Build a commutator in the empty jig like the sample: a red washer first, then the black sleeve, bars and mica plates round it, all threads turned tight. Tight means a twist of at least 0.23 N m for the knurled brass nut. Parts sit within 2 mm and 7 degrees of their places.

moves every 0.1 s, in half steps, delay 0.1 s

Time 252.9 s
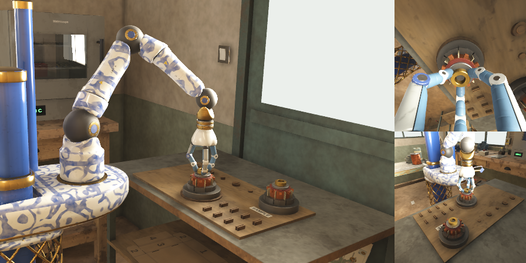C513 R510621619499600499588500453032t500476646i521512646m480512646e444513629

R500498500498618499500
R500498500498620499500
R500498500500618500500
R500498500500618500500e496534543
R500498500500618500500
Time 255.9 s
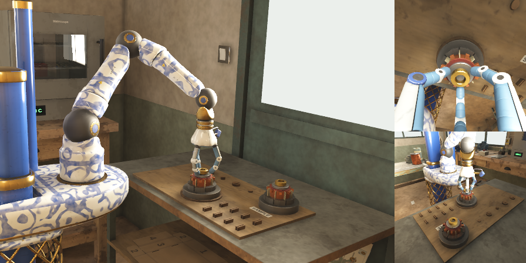C513 R510621619500600499562499421045t500470647i527515647m474515647e443515633

R498500499500382500500e508480464
R498500499500382500500
R500500500500382500500
R502498501500382500500
R500498500499382502500
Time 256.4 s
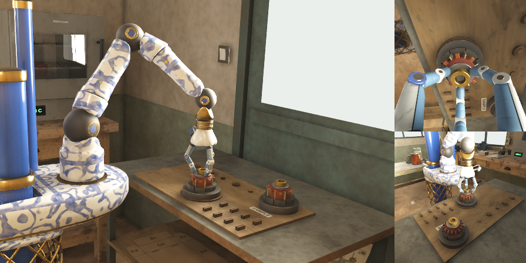C513 R510622619500600499600500507045t500470647i527515647m474515647e444510625

R500500500499382502500
R500500500500382500500e507492472
R500500500500382500500
R498498499500382500500
R500498500499382502500
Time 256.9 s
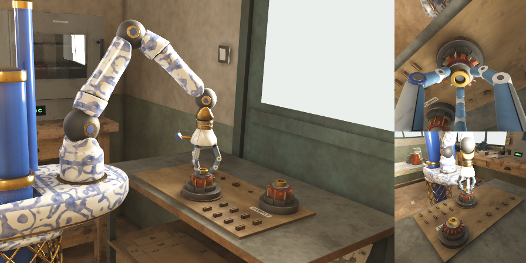C513 R510622620500600499531501595045t500470647i527515647m474515647e447507615

R500500500499380502500
R500500500500382500500
R501500498500382500500
R500500500500382500500e505498481
R500500500500382500500
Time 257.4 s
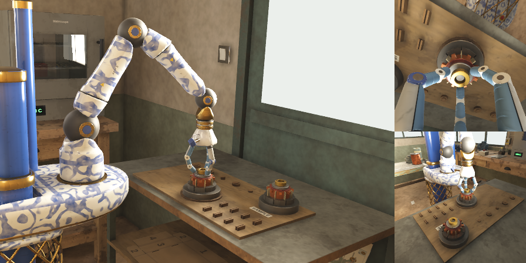C513 R510622620500600499430501571045t500470647i527515647m474515647e449506608

R498500499499382502500
R500498500499390502500
R502498501500430500500
R500500500
R498500499500496500500
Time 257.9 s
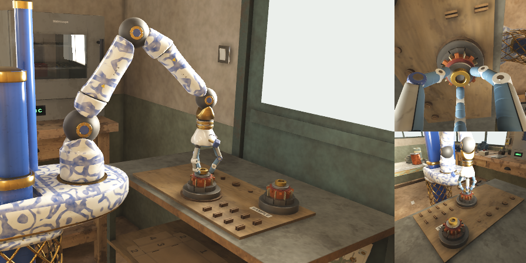C513 R510622620500600499400500505045t500470647i527515647m474515647e450506604

hold
hold
R500500500502500501500t500503500i497499500m503498500
Rt500505500i496498500m505497500
Rt500505500i496498500
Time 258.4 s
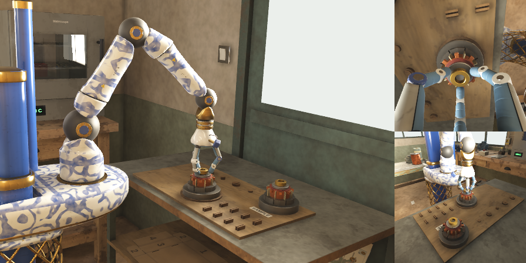C513 R510622620499600499400499504040t500472647i525514647m476514647e450506603

R500500500500508500500t500505500i496497500m505497500
R500500500500548500500t500501500i496497500m505497500
R500500500500592500500t500501500i499500500m501499500
R500500500500614500500t500507498i493497497m507495497e492502527
R500500500500618500500t500513495i486493493m513491493
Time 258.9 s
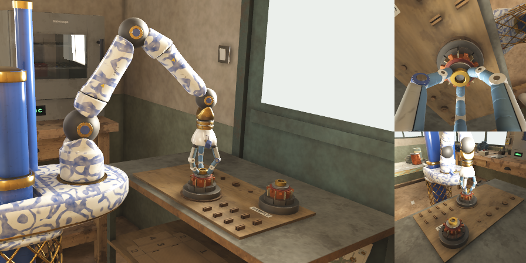C513 R510622620499600499411500546035t500474647i522512647m479513647e450506605

R500500500500620500500t500516493i482491491m518487490
R500498500500618500500m517487490
R500498500499618502500
R500498500499618502500
R500498500500620500500e490506530
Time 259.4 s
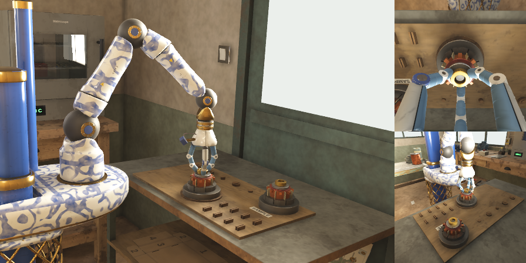C513 R510622620499600499500501600032t500476646i521512646m480513647e448507611

R498498499500618500500
R498498499500618500500
R500498500499618502500m516486491
R500498500499618502500e492512536
R500498500500618500500
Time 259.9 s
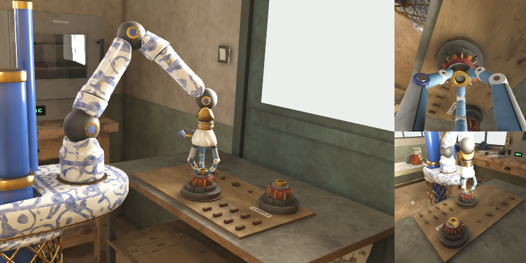C513 R510622619499600499593501537032t500476646i521512646m480513646e446509621

R498498499500618500500
R498498499500618500500
R500498500499618502500m515485491e490520541
R500498500499618502500
R500498500500618500500
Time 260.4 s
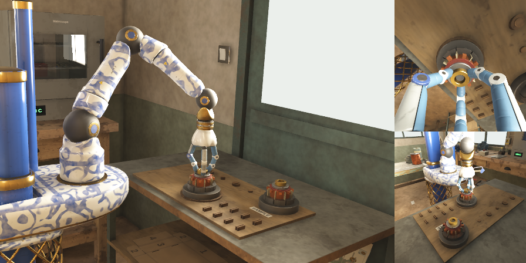C513 R510622619499600499577500436032t500476646i520512646m480513646e444514631

R500498500500620500500t500510496i489495496m510488494e491524544
R500498500500618500500t500512495i487494495m512487493
R500498500500618500500t500514495i485493494m514486492
R500498500500618500500t500515493i484492492m516485490
R500498500499618502500e493538545
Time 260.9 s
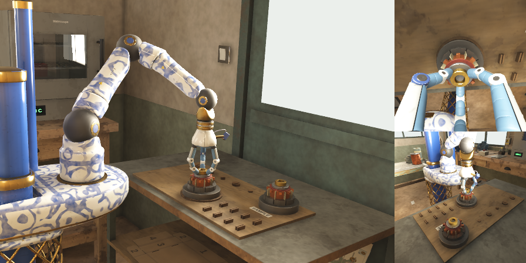C513 R510622619499600500479500402032t500475647i520512646m479512647e442521642

R499498502499620502500
R499496502498618499500t500515494
R500496500498618499500
R500496500500618500500e499542534
R500498500500620500500
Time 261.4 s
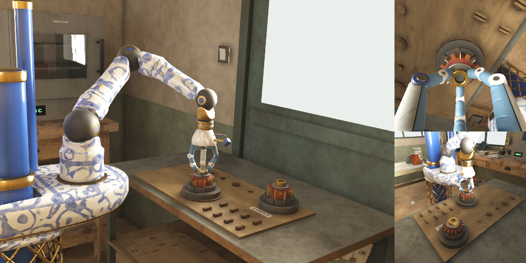C513 R510621619499600500404499473032t500476646i520512646m479512647e441532652

R500496500499610502500
R502496501499570502500
R503496499500528500500
hold
Rm515483490
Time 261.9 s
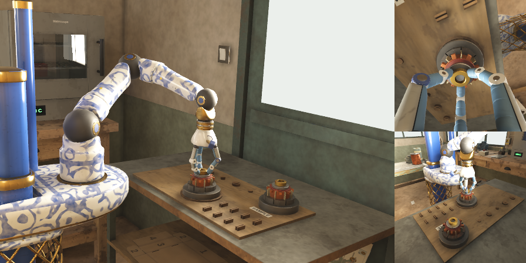C513 R510621619499600500403500526032t500476646i521511646m480513647e441537656

Rt500511495i487494494m512489493
Rt500504498i496498498m504495498
R500496500500492500500t500499500i501500500m499500500
R500496500498456499500t500499500i501500500m499500500e497488492
R498498499500416500500t500498500i501501500m498501500
R499500497500394500500t500498500i501501500m498501500e499466476
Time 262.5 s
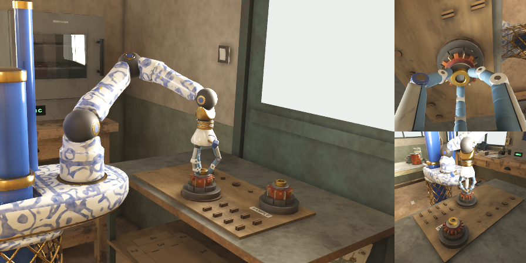C513 R510621620500600499400500495037t500474647i523513647m478514647e440534654

R501500498500390500500t500496500i503502500m496503500
R500500500501390498500t500496500m496501500
R500498500501388498500
R498498499500388500500t500499500e502466467
R500500500500390500500i501501500
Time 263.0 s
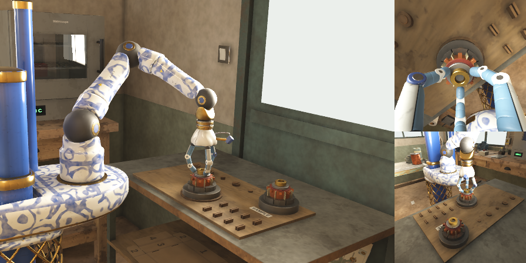C513 R510621619500600499451499413045t500469647i526515647m474516647e441524645

R500500500500390500500
R500498500500392500500
R500498500500390500500
R500500500500390500500e506474464
R500500500500390500500
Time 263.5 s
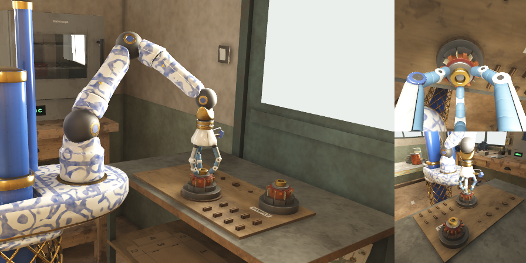C513 R510621619500600499548499412046t500469647i527515647m473516647e442516635

R500498500500390500500
R500498500500390500500
R500500500500396500500
R500500500502434501500e505492483
hold
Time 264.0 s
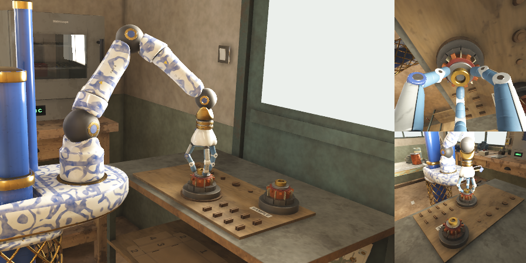C513 R510622620500600499598500479046t500469647i527515647m473516647e444511627

hold
hold
Rt500503500i497498500m503498500
R500500500498500499500t500505500i496497500m505497500
Rt500505500i496497500
Rt500505500i495497500m505497500
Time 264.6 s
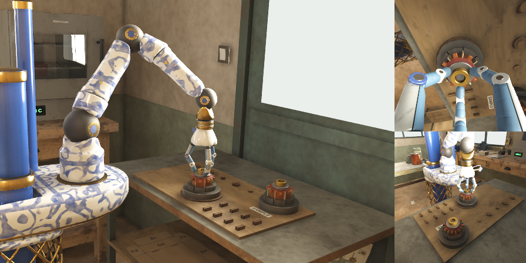C513 R510621619500600499599500483039t500473647i524514647m477514647e444511627

Rt500505500i495498500m505497500
R500500500500506500500t500501499i498500499m502499499
R500500500500532500500t500508496i490495495m510494495
R500500500500562500500t500515493i482490490m518489490
R500500500500576500500t500519492i476487487m523485487
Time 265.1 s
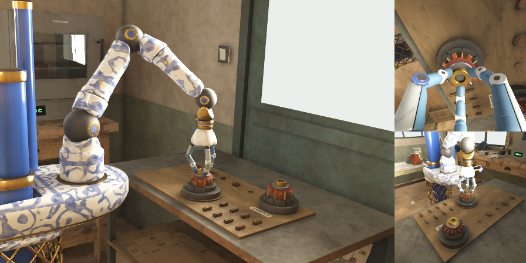C513 R510622619500600499595500468033t500475646i522512646m480513647e443512629

R500498500500574500500m522485487
R500498500500548500500i477489488
hold
Rm520484487
hold
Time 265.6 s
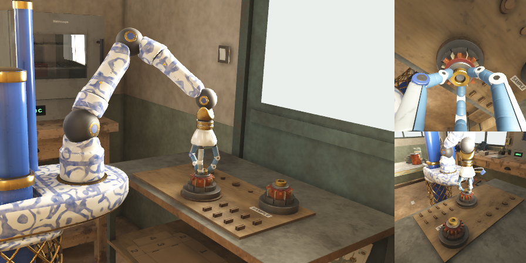C513 R510622619500600499573499431032t500476646i522510646m481513646e443514632

R500498500501504498500
R500498500500524500500i476490488m520483487
R500498500500544500500
R500498500500554500500e495514524
R500498500500558500500
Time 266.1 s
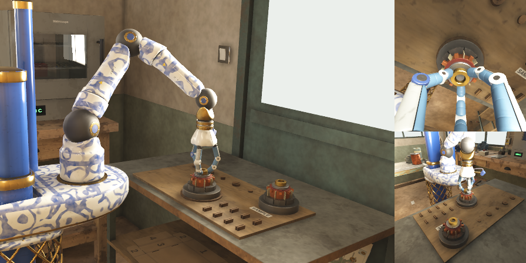C513 R510622619500600499552499415032t500476646i522510646m481513646e442516634

R502498501500558500500
R502498501500554500500i475492488m520483487
R502498501500534500500
hold
Rm519482487
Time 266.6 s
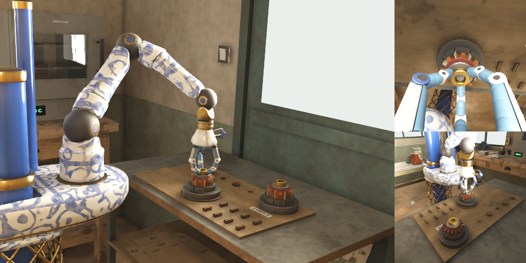C513 R510622620499600499519499402031t500476646i522510646m481513646e442518638

hold
R501498498501504498500
R501498498498518499500i474494488m519481487
R500498500498534499500
R500498500500542500500
R501498498500540500500
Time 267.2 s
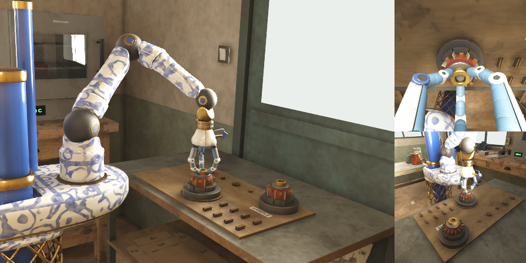C513 R510622620500600499503499400031t500477646i522510646m480512646e441520640

R501498498500526500500
hold
R501498498i473495487
hold
Rt500513494i481493491m516487491
Rt500504499i493499498m505495498
Rt500499500i500501500m499500500
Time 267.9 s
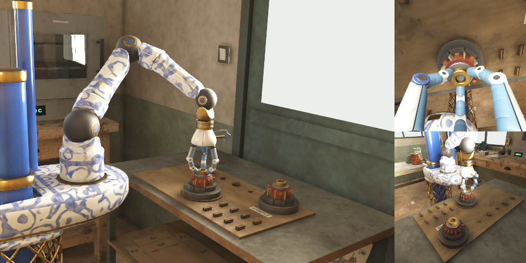C513 R510621620500600499488499401032t500476646i523509646m480512646e441520641

Rt500499500i501501500m499500500
Rt500499500i501502500m499500500
Rt500499500i502502500m498500500
Rt500495500i504504500m494503500
Rt500488499i508507500m489506499
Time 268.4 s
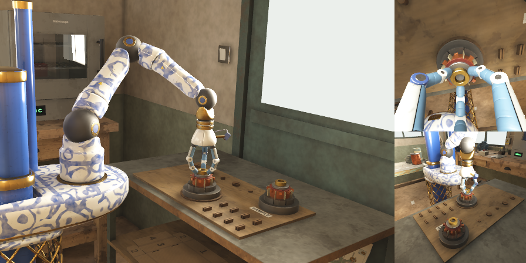C513 R510621619500600499488499401040t500472647i526512646m476514647e441520641

Rt500484499i512509500m486508499
Rt500489500i509507500m490506500
hold
Ri502502500
R500496500m499500500e498504506
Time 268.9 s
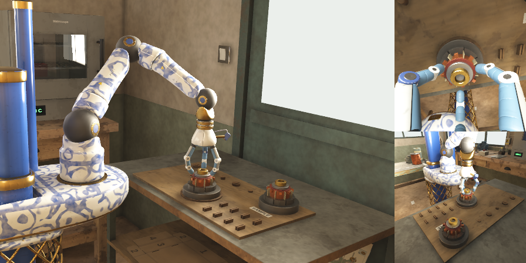C513 R510621619500600499488499401069t500457647i537521646m464521647e441520641

R500478500
R500456500500496500500
R498424495500480500500
R496400488500456500500
R485392466500430500500
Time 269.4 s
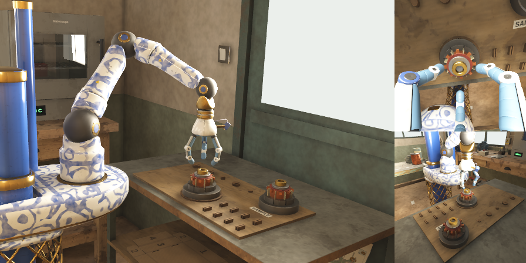C513 R509607618500600499503499400069t500457647i537521646m463521647e436514636

R475398443498410499500
R468420423498410499500e458438400
R466442418499424502500e463452404
R473464433499448502500
R482480454499472502500
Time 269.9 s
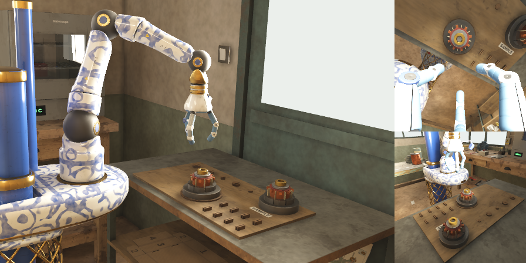C513 R503588602501600500563499423069t500457647i537521646m463521647e426501615

R490490477497488501500
hold
hold
hold
hold
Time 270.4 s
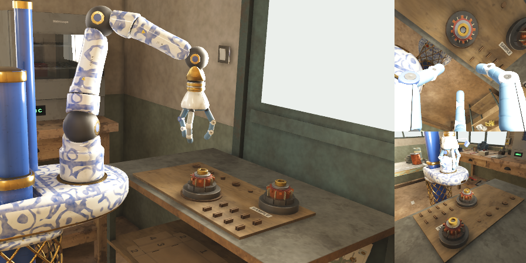C513 R501586598501600499570499428069t500457647i537521646m463521647e424498608

hold
hold
hold
hold
hold
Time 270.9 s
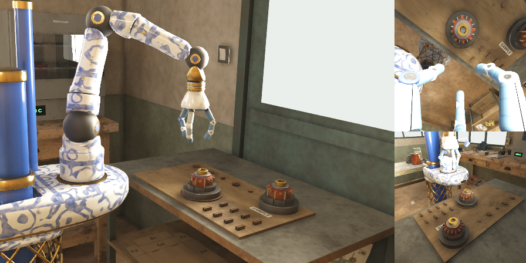C513 R501586598501600499570499428069t500457647i537521646m463521647e424498608

hold
hold
hold
hold
hold
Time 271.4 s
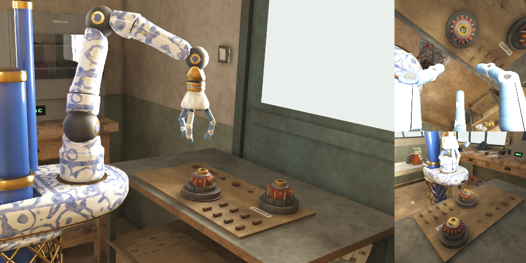C513 R501586598501600499570499428069t500457647i537521646m463521647e424498608

done
